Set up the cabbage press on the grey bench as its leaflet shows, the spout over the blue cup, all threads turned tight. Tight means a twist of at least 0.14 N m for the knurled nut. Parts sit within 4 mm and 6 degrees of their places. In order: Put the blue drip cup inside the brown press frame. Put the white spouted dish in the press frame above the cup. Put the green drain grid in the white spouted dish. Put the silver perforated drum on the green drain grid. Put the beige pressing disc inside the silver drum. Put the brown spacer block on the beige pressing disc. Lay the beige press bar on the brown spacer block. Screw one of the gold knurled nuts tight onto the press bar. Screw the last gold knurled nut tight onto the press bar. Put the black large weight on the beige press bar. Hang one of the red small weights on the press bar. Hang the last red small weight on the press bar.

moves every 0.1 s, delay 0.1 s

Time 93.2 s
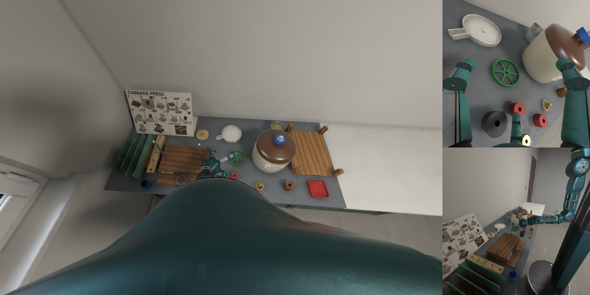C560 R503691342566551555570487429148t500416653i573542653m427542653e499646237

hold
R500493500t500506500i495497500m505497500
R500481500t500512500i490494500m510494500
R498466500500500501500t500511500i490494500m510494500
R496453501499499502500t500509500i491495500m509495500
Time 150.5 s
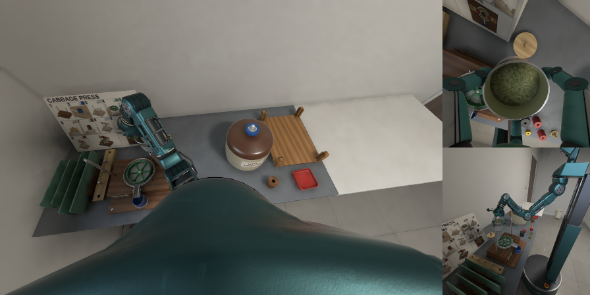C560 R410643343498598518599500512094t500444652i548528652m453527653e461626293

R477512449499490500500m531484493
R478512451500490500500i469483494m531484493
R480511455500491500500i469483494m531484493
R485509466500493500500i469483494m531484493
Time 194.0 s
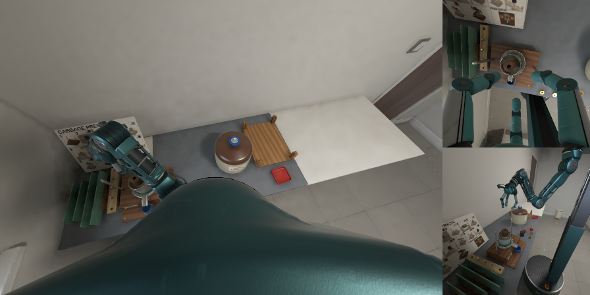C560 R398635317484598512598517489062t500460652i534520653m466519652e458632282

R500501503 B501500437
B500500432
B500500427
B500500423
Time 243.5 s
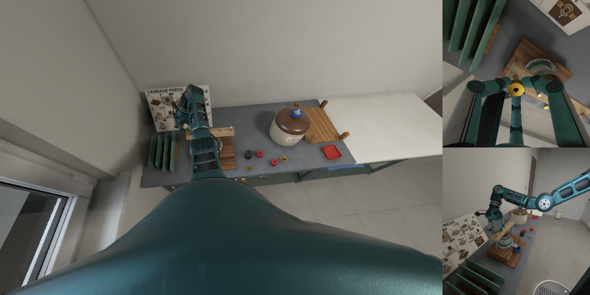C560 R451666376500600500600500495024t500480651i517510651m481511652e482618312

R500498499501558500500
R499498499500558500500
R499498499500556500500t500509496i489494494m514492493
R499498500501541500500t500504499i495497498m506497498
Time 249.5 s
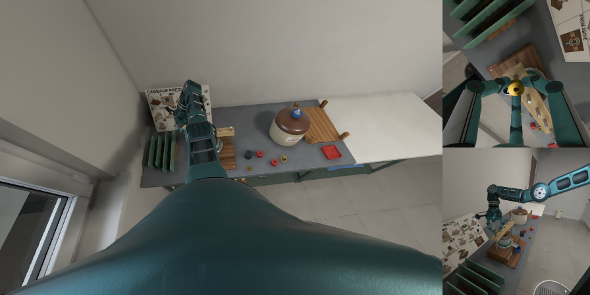C560 R451666376500600500581501559024t500480652i517510652m481511652e479603323

R500499500500512500500
R500499501501532500500
R501499500501549500500
R500499500500556500500i490495495m512493494
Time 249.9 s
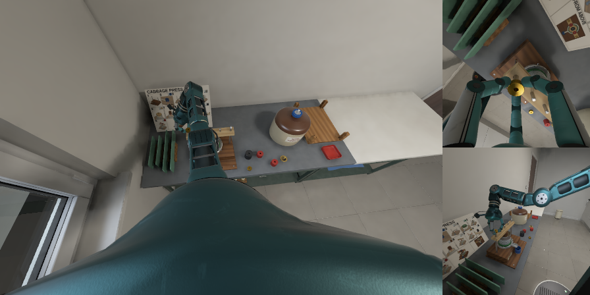C560 R451666377500600500597500524024t500480652i517510651m481511652e481613316

R500499500500557500500t500509496i489494494m513492493
R500499500500557500500t500510495i487493493m515492492
R500499499501558500500i486493493m516491492
R499499499501558500500
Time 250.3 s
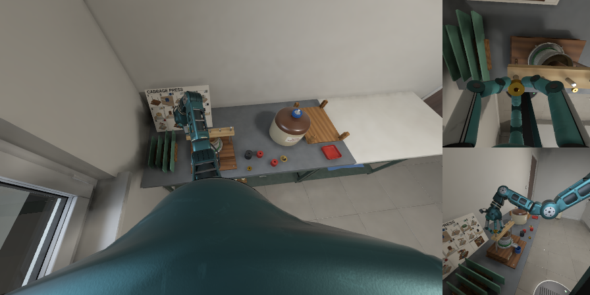C560 R451666376500600500584500445024t500481651i517510651m481511652e481625305

R499499499501549500500t500506498i492496496m509495496
R498499500500530500500t500501500i499500500m501500500
R499499500500503500500t500499500i501500500m499501500
R499499500500472499500t500498500i501501500m499501500
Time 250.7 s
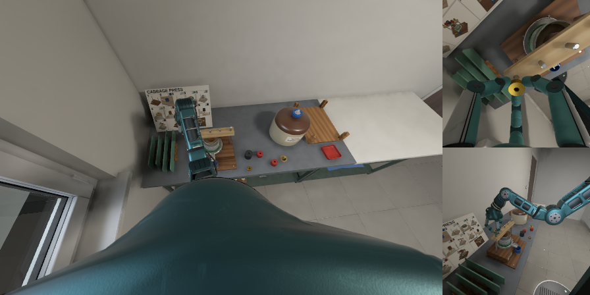C560 R451666377499600501553501415027t500480652i519511652m480512652e479628301

R499500499499451499500t500498499i501500499m498501499
R500500500499443500500t500497500i501501499m498501500
R500500500499442501500t500496500i502501499m497502500
R501500501500442501500i502501500m498501500
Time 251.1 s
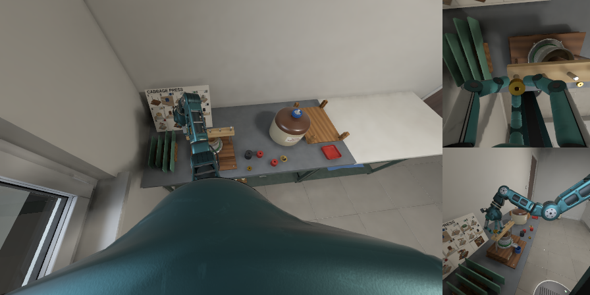C560 R451666376500600500596500473032t500476651i520512651m478513652e481622309

R500500500500442501500t500502501i498499501m503498500
R500500500500444501500t500502501i498499501m503498500
R499499500499452500500t500503501i497498501m503498501
R499499500499469500500t500504500i496498500m503498500
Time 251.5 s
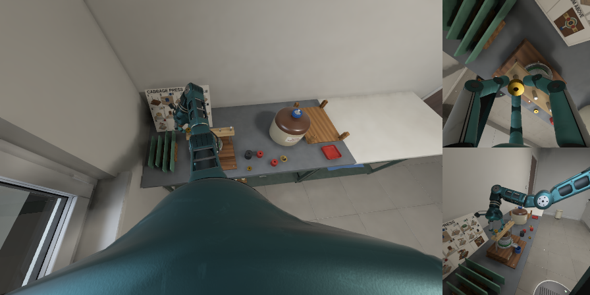C560 R451666376500600500588500548029t500477652i519511652m480512652e480607320

R500499500500494500500t500502500i499500500m502499500
R501500500500524500500t500502499i496498498m505497498
R501500500500545500500t500506497i492495495m510494495
R500500500500555500500t500509496i489494494m512493494
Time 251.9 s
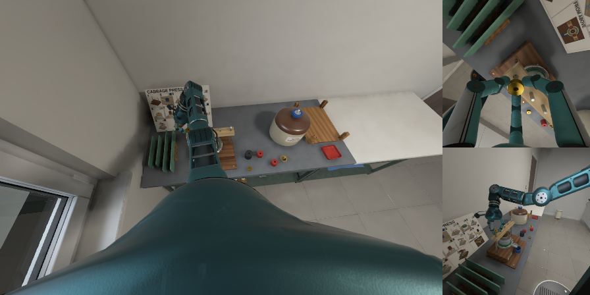C560 R451666377500600500596500528025t500479652i517510652m481511652e481612317

R500500500501558500500t500510495i488493494m513493493
R499500499501558500500t500511495i487493494m514492493
R499500499500558500500t500511495i487492493m515491492
R499499499500558500500
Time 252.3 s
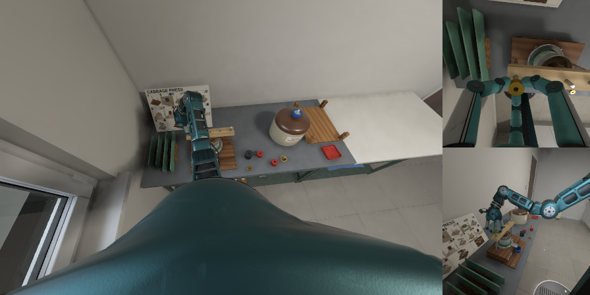C560 R451666377500600500586500449024t500480651i517510651m481511652e481625305

R499499500501552500500t500507497i491495496m510494496
R498499500501534500500t500502499i498499499m502499499
R498500500500509500500t500499500i501500500m499500500
R498500500500478499500t500498500i501501500m499501500
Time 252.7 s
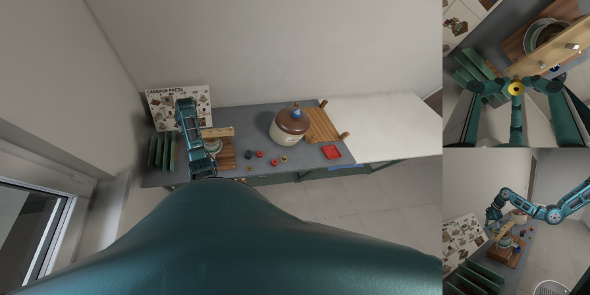C560 R451666377499600500552501415026t500479652i518511652m481511652e479628301

R499500500500454499500t500498500i501500500m498501500
R500501500500443500500t500497500i501500499m498501500
R500500501499442501500t500496500i503502499m496502500
R501500501499442500500t500496500i505503500
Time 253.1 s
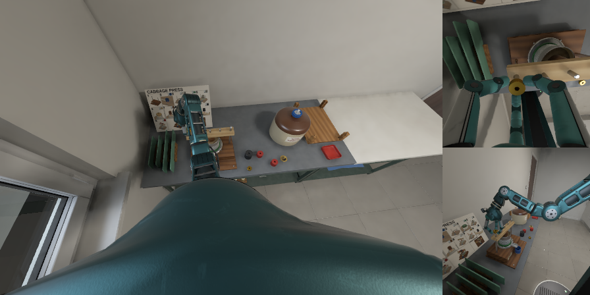C560 R450666376500600500595500470032t500476652i520512651m478513652e481622308

R500499501500443500500t500503501i498499501m503498500
R500500500500444501500t500503501i498499501m504498500
R500499500499449501500t500504500i497498500
R500499500499466501500t500504500i496498500m499500500
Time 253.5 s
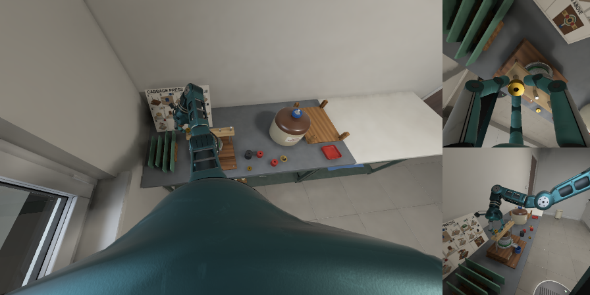C560 R451666376500600500589500546030t500477653i520512652m480512652e480608320

R500499500500488500500t500503499i497498499m503498499
R500501500500518499500t500507497i491495496m510494496
R501500500500542499500
R501500500500554500500t500507497i492496496m510494495
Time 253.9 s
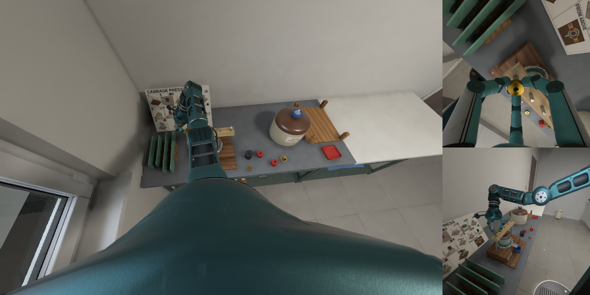C560 R451666377501600500595500532025t500480652i517510651m481511652e481611318

R500500500501557500500t500508497i491495496m511494495
R500500500501558500500t500510496i490494495m512493494
R499500499501558500500t500511495i488493494m514492493
R499500499500558500500i487492493m515491492
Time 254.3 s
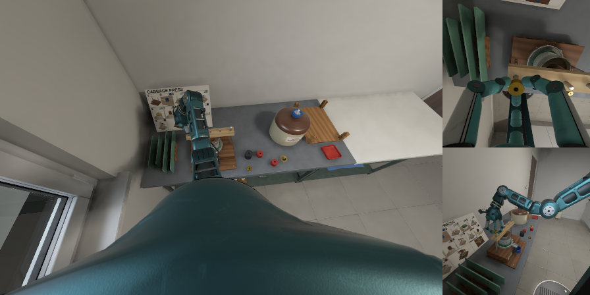C560 R451666377500600500588500452024t500480652i517510651m481511652e481624306

R499500499500555500500t500508496i490494495m511493494
R499499500501538500500t500503499i497498499m504498499
R498499500501515500500t500499500i501500500m499500500
R498500500500483500500t500498500i501501500m499501500
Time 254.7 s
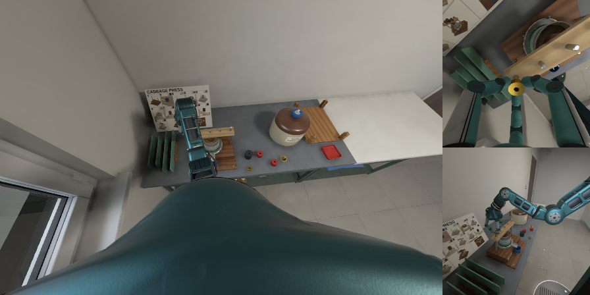C560 R451666377500600501551501414026t500480652i518510652m480511652e478628301

R499500500499458500500t500498500i501501500m498501500
R500501500500445500500t500497500i501500499m498501500
R500500501500442500500t500495500i503502499m496502500
R500500500500442500500t500495500i504502500
